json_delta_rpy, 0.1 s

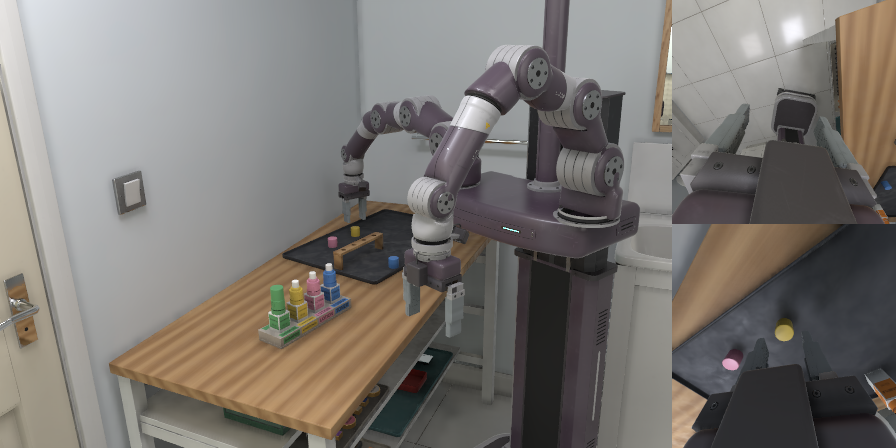R -13 -729 71, 0 -1 -100, -99 13 0, 49. L 482 172 212, 0 0 -100, 0 -100 0, 94. Base. Camera 1182 909 742, -53 -78 -32, -82 58 -5

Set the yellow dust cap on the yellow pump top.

{"right": {"position": {"x": 0.6, "y": 0.4, "z": -5.1}}}
